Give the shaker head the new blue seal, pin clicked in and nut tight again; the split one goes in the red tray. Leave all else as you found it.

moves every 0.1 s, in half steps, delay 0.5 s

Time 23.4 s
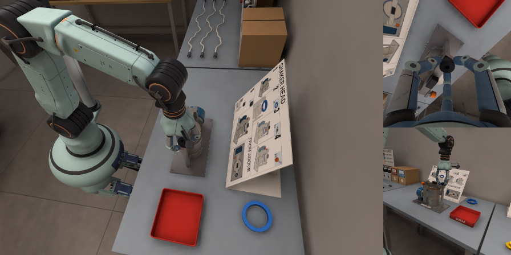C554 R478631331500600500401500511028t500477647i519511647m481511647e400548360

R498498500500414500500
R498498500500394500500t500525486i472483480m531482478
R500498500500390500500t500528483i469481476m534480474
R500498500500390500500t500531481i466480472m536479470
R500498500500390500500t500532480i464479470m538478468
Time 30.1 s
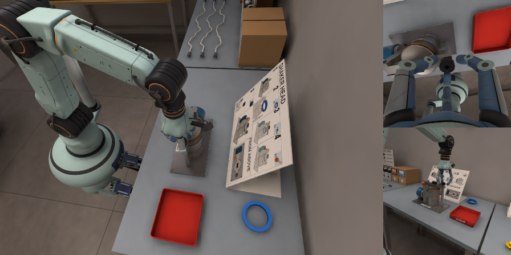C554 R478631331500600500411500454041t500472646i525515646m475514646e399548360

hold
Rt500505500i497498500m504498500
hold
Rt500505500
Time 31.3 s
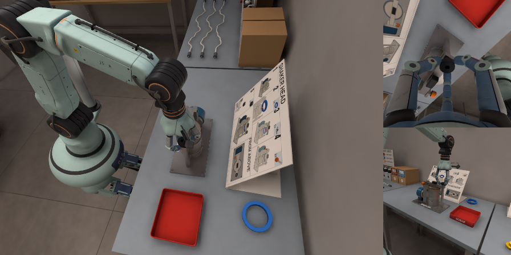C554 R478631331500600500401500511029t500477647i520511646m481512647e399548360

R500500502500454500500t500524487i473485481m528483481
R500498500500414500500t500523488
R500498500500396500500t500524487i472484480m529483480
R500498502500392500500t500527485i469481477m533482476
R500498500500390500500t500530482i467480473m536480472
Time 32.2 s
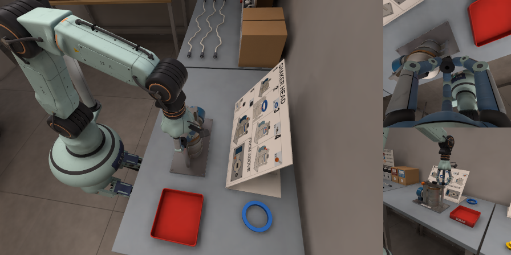C554 R478631331500600500419500441024t500480646i517511646m482510646e400548360

R500498500500390498500
R500498500500392500500
R500498500500390500500
R500498500500388500500
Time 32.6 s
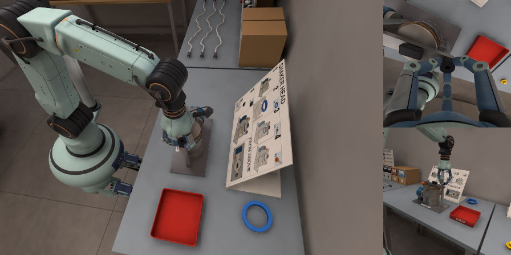C554 R478631331499600500490500401024t500481646i517510645m483511646e400548360

R500498500500390500500
R500498500500390500500
R500498500500392500500
R500498500500390500500
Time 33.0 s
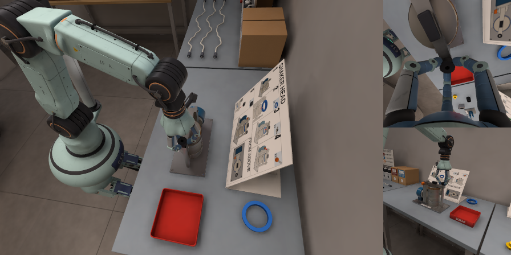C554 R478631331500600500566500425024t500481646i517510645m482510646e399548360

R502498500500392500500
R502498500500392500500
R500498500500390500500
R500498502500390500500
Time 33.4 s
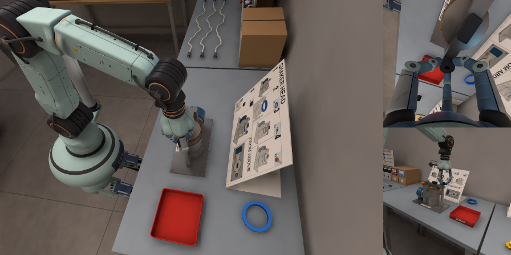C554 R478631331500600500600500499024t500481646i517510645m482510646e399548360

R500498502500392500500i466478471m537479469
R500498502500390500500
R500498502500392500500
R500498502500392500500
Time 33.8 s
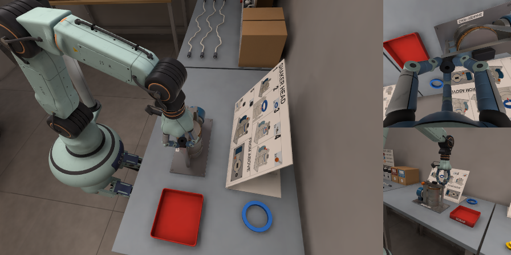C554 R478631331500600500576500565024t500481646i517510645m483510646e399548360

R500498502500392500500
R500498502500390500500
R500498500500398500500
R500498500500436500500
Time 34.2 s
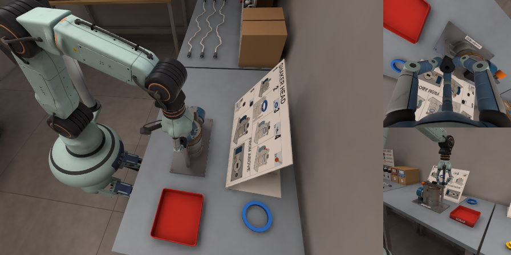C554 R478631331500600500493500600024t500480646i518510645m483511646e399548360

hold
Rt500528483i467481475m534480473
R498498500500500500500t500523488i473484482m529484480
Rt500522488i474485483m528484481
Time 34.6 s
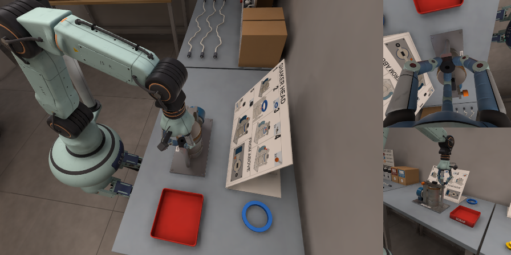C554 R478631331500600500423500564024t500481646i518510645m483511646e400548360

Rt500517492i480488488m522488487
Rt500506498i492496497m508495497
Rt500499500i501500500m499500500
R500498500500502500500t500497500i502501500m498502500
R500500500500512500500t500496499i504502499m496503499
R500500500500548500500t500494500i505504500m495503500
R500500500500586500500m495502500
R500500500500604500500
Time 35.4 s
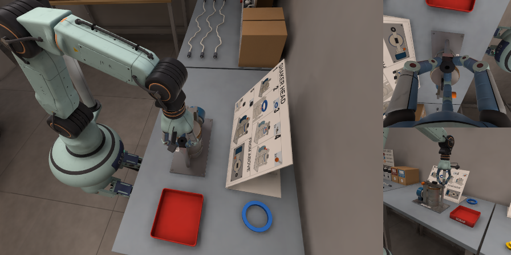C554 R478631331500600500417500556026t500479646i519510646m482511646e399548360

R500500500500610500500
R500500500500610500500
R500500502500608500500
R500500500500608500500
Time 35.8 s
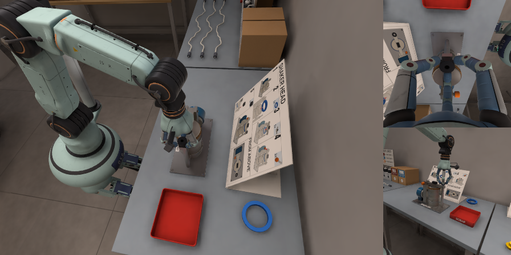C554 R478631331500600500428500569034t500475646i522512646m479513646e399548360

R500500500500610500500
R500500500500608500500
R500500500500610500500
R500500500502608500500
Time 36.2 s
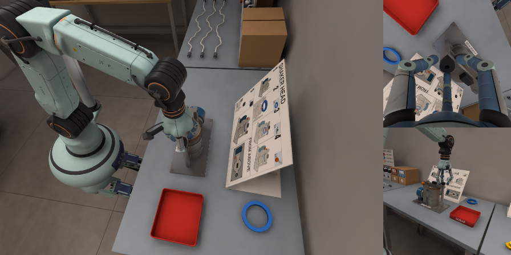C554 R478631331500600500510500599041t500472646i525514646m475515646e399548360

R500500500502608500500
R500500500500610500500
R500500500500610500500
R500500500500610500500
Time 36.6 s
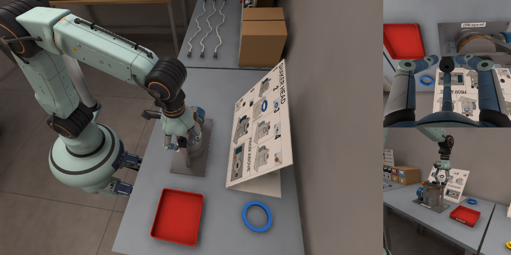C554 R478631331500600500580500560041t500472646i525514646m475515646e399548360

R500500500500608500500
R500500500500608500500
R500500500500608500500
R500500500500610500500
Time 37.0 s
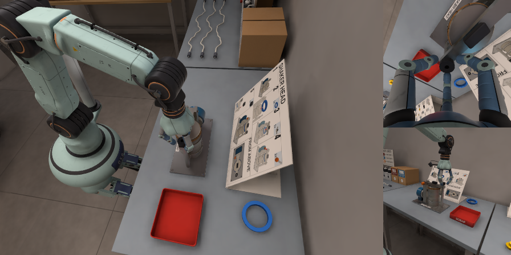C554 R478631331500600500598500482041t500472646i525514646m475515646e399548360

R500500500500608498500
R500500500500610498500
R500500500500610500500
R500500500500610500500
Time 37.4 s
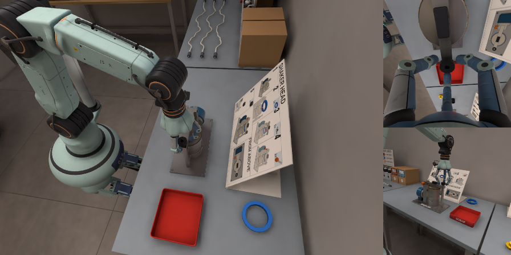C554 R478631331500600500562500421041t500472646i525514646m475515646e399548360

R500500500500608500500
R500500500500608500500
R500500500500608498500
R500500500500610498500
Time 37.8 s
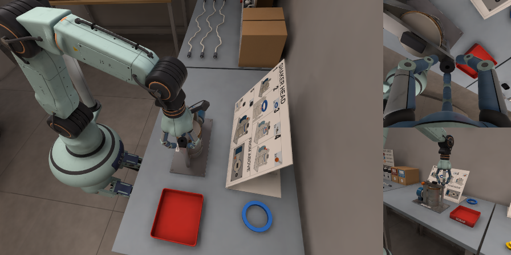C554 R478631331500600500474500403041t500472646i525514646m475515646e399548360

R500500500500602500500
R500500500500562500500
R500500500500520500500
hold
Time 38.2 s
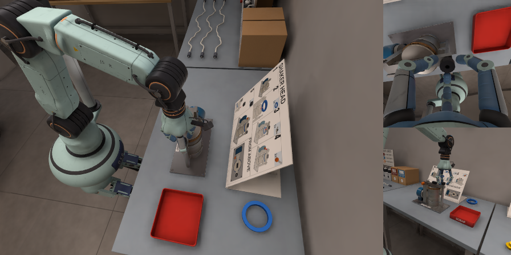C554 R478631331500600500411500454041t500472646i525514646m475515646e399548360

R500500500500500500500
hold
Rt500505500i497498500m503498500
hold
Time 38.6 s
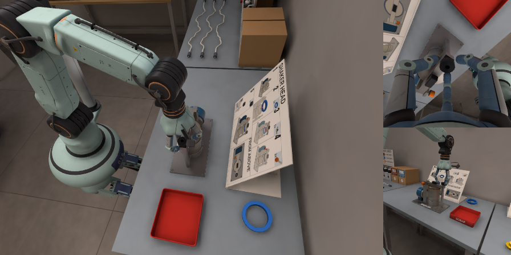C554 R478631331500600500400500510041t500472646i525514646m475515646e399548360

Ri497498500
Rt500505500i497498500m503498500
Ri497498500m503498500
Rt500505500i497498500m503498500
Rt500499500i496498501m503498501
Ri501500500m503498500
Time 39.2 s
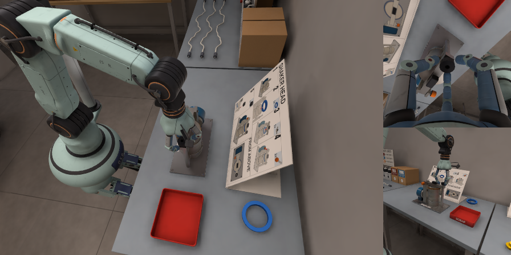C554 R478631331500600500401500511035t500476646i522513646m478513646e399548360

Rt500513494i486492493m514492493
Rt500527486i472484480m527484481
R500500500500492500500t500528484i469483478m530483478
R500500500500454500500t500524487i472484482m526484482
R498498500500414500500t500524487i472483481m527484481
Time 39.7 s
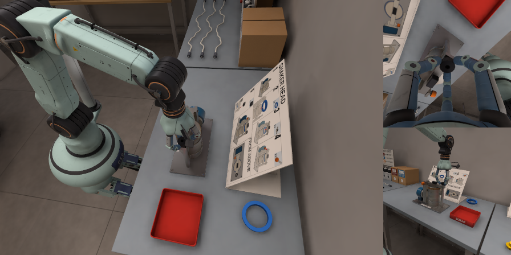C554 R478630331500600500401500511029t500477647i520511647m481511647e399548360

R498498500500398500500t500526486i471481479m529483479
R500498500500394500500t500529483i468480475m533482475
R500498500500392500500t500531481i465478471m536480471
R500498500500392500500t500531480m536480470
R500498498500390500500
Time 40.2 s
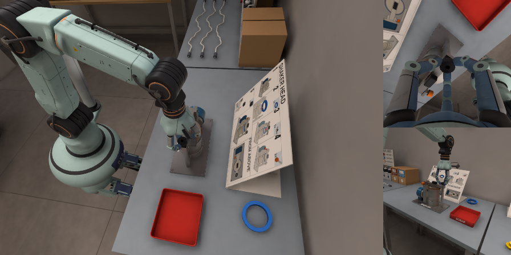C554 R478631331500600500401500487025t500481646i518511645m482510646e399548360

R500498498500392500500
R500498500500392500500
R500498500500392500500
R500498500500392500500
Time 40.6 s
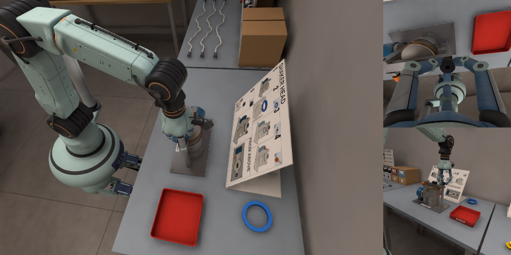C554 R478631331500600500441500420024t500481646i517511645m482510646e399548360

R500498500500392500500
R502498500500390500500
R502498500500390500500
R502498500500390498500
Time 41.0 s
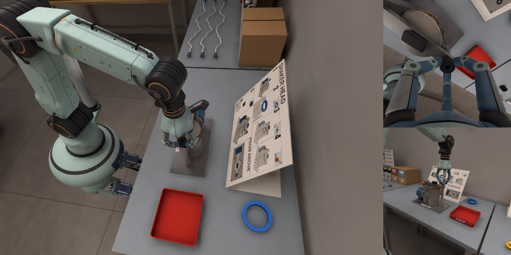C554 R478631331500600500518500402024t500481646i517511645m482510645e399548360

R502498500500392498500
R502498500500392500500t500531481i466477471
R502498502500392500500
R502498502500394500500
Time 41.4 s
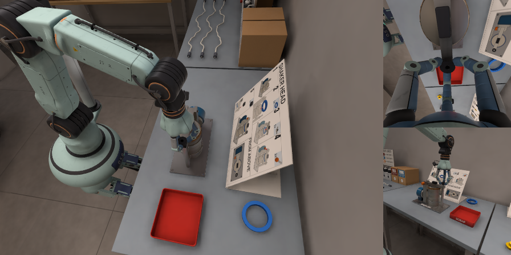C554 R478631331500600500584501446024t500481646i517511645m482510645e399548360

R500498502500392500500
R500498502500390500500
R500498502500392500500
R500498502500392500500
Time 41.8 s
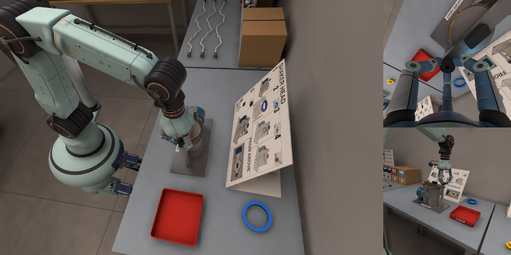C554 R478631331500600500599500516024t500481646i517511645m482510645e399548360

R500498502500390500500
R500500502500392500500
R500500502500392500500
R498500502500392500500
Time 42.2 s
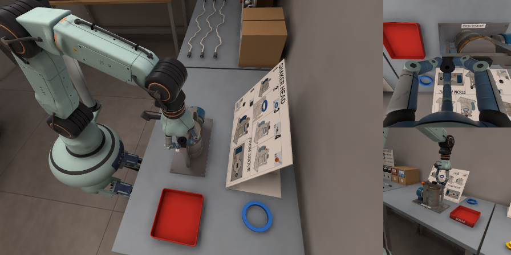C554 R478631331500600500557500582024t500481646i518511645m483510645e399548360

R498500500500400500500
R498500500500438500500
R498500500500478500500
hold
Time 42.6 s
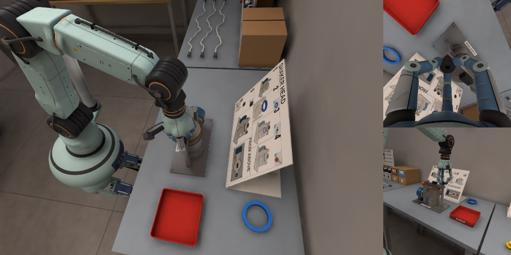C554 R478630331500600500469500595024t500481646i518510645m483511645e400548360

hold
R498498500
R498496500
R500490500
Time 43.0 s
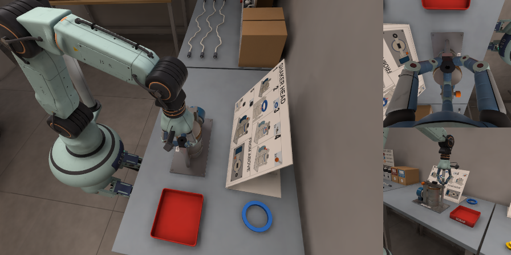C554 R478630331500600500421500562024t500481646i518510645m483511645e399548360

R500486500
R498484500m534478470
R498484500
R500486500
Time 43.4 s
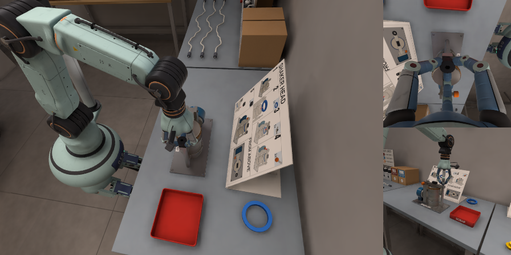C554 R478630331500600500421500561024t500481646i518510645m483511645e399548360

R502490500
hold
R500498500i463480470m533478471
hold
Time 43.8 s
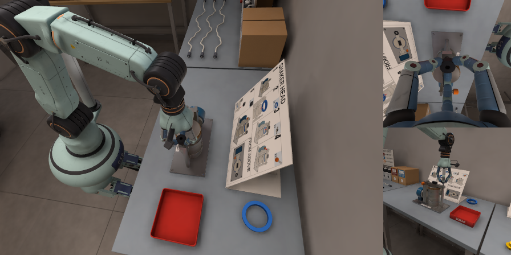C554 R478627331500600500421500562024t500481646i519509645m484511645e399548360

hold
hold
R489500506500502500500
R478500512500504500500
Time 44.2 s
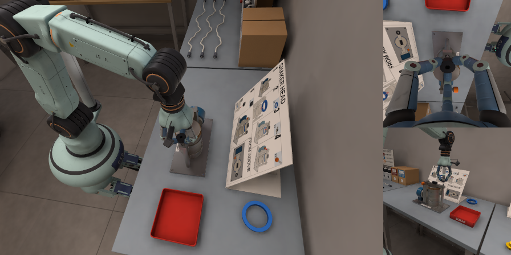C554 R478625331500600500421500562024t500481646i519509645m484511645e399548360

R462502525500508500500
R450510536500512500500
R442522549500516500500
R440534560500518500500
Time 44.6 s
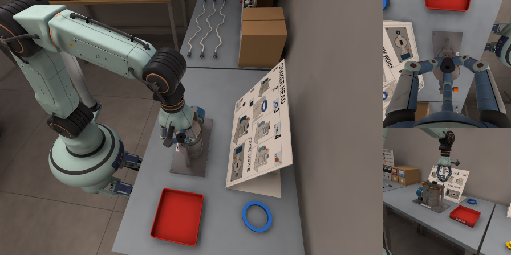C554 R477625332500600500422500562024t500481646i518510645m483511645e398548360

R445548565500518500500
R451558568502518500500
R463566566502518502500m533477471
R469576563502520502500
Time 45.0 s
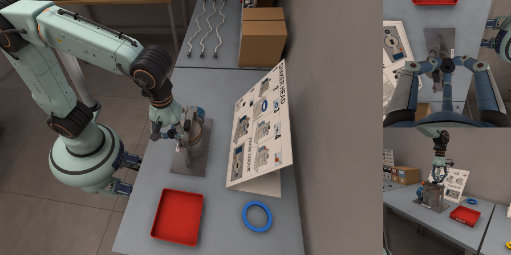C554 R469627338500600500426500568024t500481646i518510645m483511645e391546363

R475582555500520500500
R478588549500518500500
R485588539502516500500
R489586530502516500500
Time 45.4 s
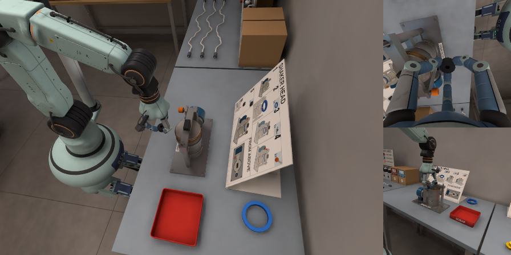C554 R457641354500600500438500578024t500481646i518510645m483510645e379544366

R491576520502514500500
R494564511502510500500
R497546507
R500528502500502500500
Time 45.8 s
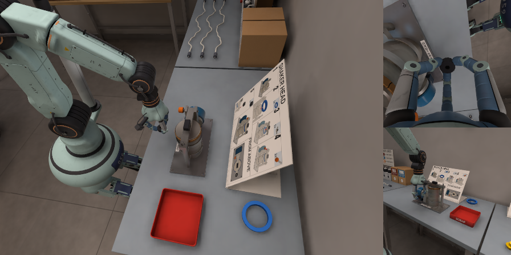C554 R452660364500600499449500586024t500481646i518510645m483510645e384544364

R500514500
R500508500
hold
hold
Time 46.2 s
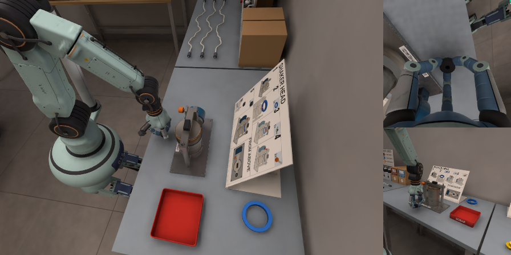C554 R451674368500600500456500590024t500481646i518510645m483510645e394547365

Rt500524487i471484480m527482480
Rt500509496i489494495m510493495
Rt500499500i501500500m499500500
Rt500497500i503501500m498501500
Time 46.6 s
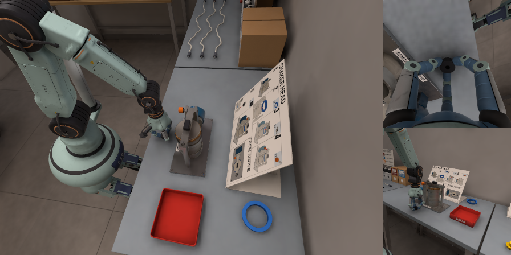C554 R451676368499600500457500590024t500481646i518510645m483510645e396547365

R500500500t500495500i504502500m497502500
Rt500486500i511506500m489506500
Rt500486501i511507501m488507501
Rt500491501i507505501m492505501
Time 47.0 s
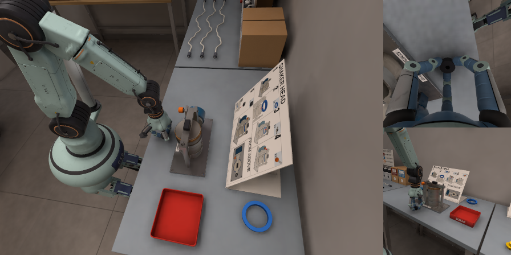C554 R451676368499600500457500590026t500480646i519511646m482511645e396547365

Rt500498500
hold
hold
hold
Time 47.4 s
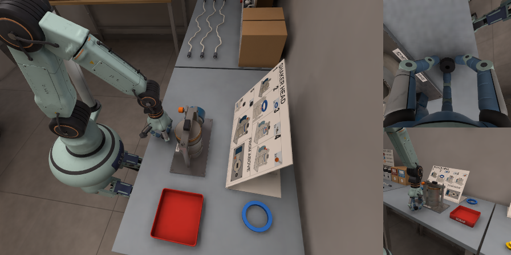C554 R451676368499600500457500590048t500467646i528515646m473516646e396547365

R500498500
R500492500
R500484500500502498500
R498474500500506498500
R494466501500512500500
R492462499502520500500
R490460500502528500500
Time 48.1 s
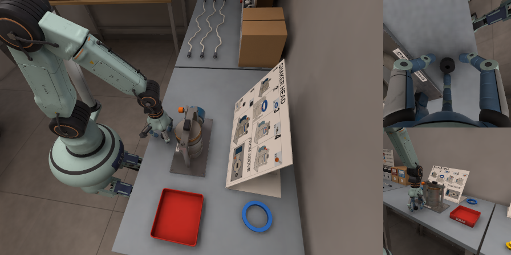C554 R451676368499600500457500590054t500466646i530518647m470518646e396547365

R488462500502534500500
R488464500502536500500
R489464498502538500500
R492464499502538500500
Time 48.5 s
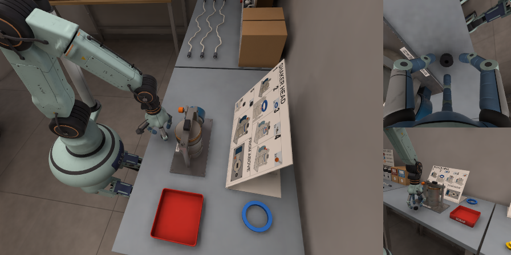C554 R450668368501600500465500594054t500466646i530518647m470518646e388545364

R494464501502538500500
R494462501502538500500
R496462501502536500500
R500462500502538500500
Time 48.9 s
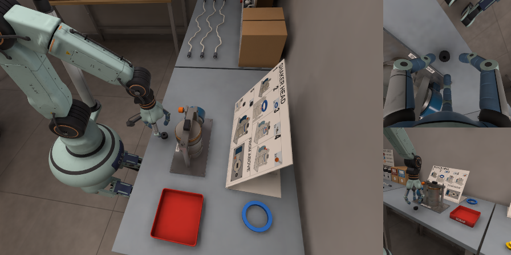C554 R448661368502600501488499599054t500466646i530518647m470518646e381544364

R504464501502538500500
R506464501502538500500
R508466501502536500500
R513464502502538500500
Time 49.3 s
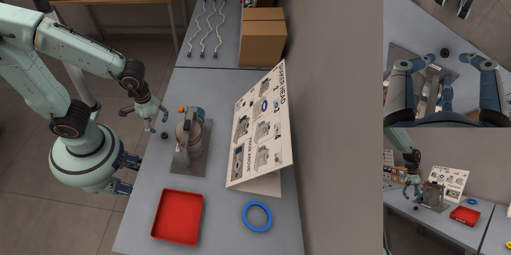C554 R446653368503600502517497599054t500466646i530518647m470518646e373543364

R517466503502536498500
R519468503502538498500
R521470502502538500500
R523472502502538500500
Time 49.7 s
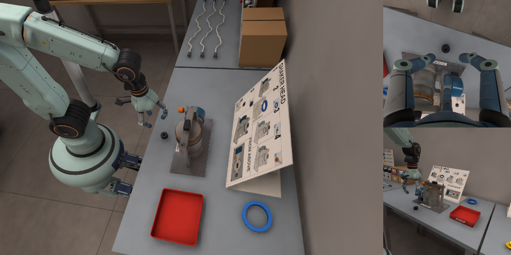C554 R447645368504600502544496590054t500466646i530518647m470518646e368543364

R525472504502538500500
R527474503502536500500
R529478503502536498500
R531480503502538498500
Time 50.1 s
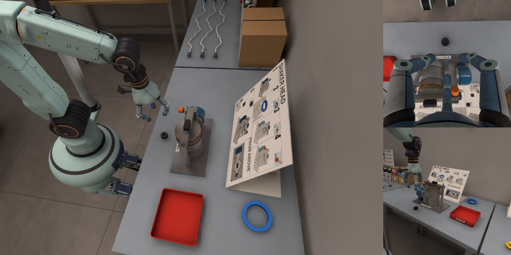C554 R451637368506600502571494571054t500465646i530518647m470518646e367543364

R531480503502538500500
R533482504502536500500
R535486504502536498500
R535488504502538498500
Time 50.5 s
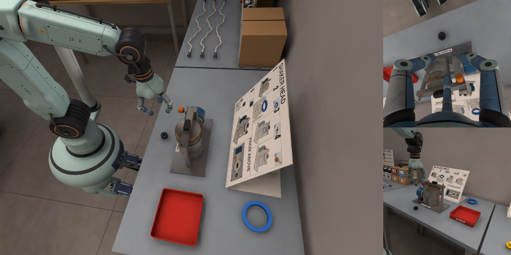C554 R457631369507600501588493547054t500465646i530518647m470518646e370543363

R535490504502538498500
R535494504502536498500
R531498503502532498500
R525502502500528500500
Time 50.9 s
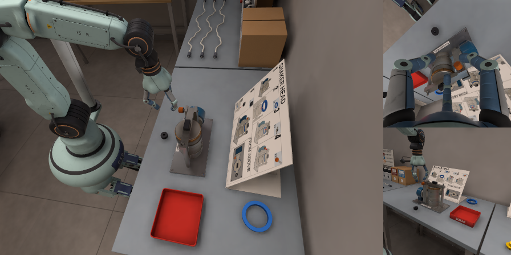C554 R465627370508600500597492521054t500465646i530518647m470518646e376543364

R518502501500520500500
R510504500500512498500
R504502501502506498500
hold
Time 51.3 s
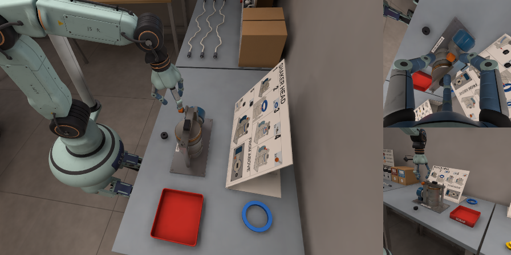C554 R472625370509600499599491494054t500466646i530518647m470518646e383544364

R502500500500500500500
hold
hold
hold
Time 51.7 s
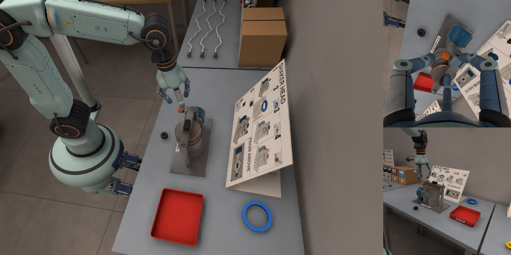C554 R475626370509600498598491483054t500465646i530518647m470518646e385545364

R500508500t500504500i496497500m504497500
R500516498
R502524498t500504500i496497500
R502530498500502500500t500504500i495497500m504498500
R502534498t500501500i498499500m501500500
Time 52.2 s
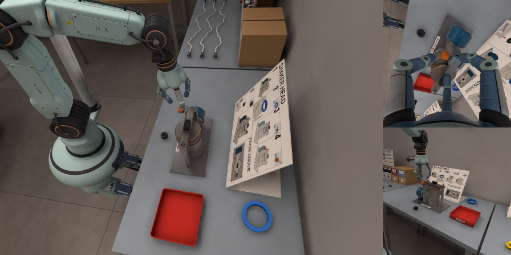C554 R475626370509600498598491483054t500466646i530518647m470518646e385545364

R500534498t500509498i488493496m512493496
R500526498t500502500i499499500m502499500
R500518500t500509497i488493495m512493495
R500512500t500498501i503503502m497502502
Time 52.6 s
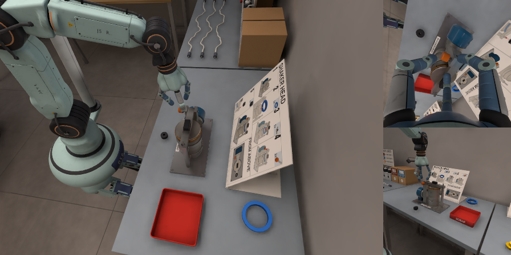C554 R475630370509600498598491482045t500470646i526515647m474515646e387545364

R500508500i504504502
Ri508506503m493505503
Ri505505502
Ri501501500m499501500
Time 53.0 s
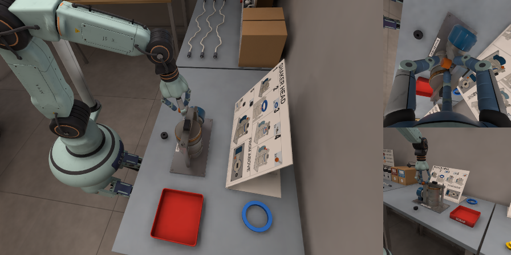C554 R475636370509600498598491482031t500475646i520511645m480511645e389545364

hold
Rt500505500i494496499m505497500
Rt500504499i495497498m504498498
Rt500513495i483489492m517490492
